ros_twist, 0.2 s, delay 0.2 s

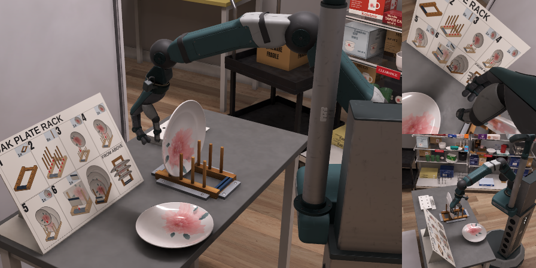R 149 596 223, -26 -29 -92, 43 82 -38, 26, tips 15 27 124, 24 67 126, 6 68 125. Base. Camera -1222 312 939, 89 10 -45, 11 -99 0

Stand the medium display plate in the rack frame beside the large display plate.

twist: {linear: {x: -0.105, y: 0.044, z: -0.236}, angular: {x: -0.67, y: 0.09, z: -0.11}}
gripper: {position: 0.026}
thumb: {thumb_x: 0.000, thumb_y: 0.000, thumb_z: 0.000}
index: {index_x: 0.000, index_y: 0.000, index_z: 0.000}
middle: {middle_x: 0.000, middle_y: 0.000, middle_z: 0.000}
cmd_vel: {linear: {x: 0.000, y: 0.000}, angular: {z: 0.00}}
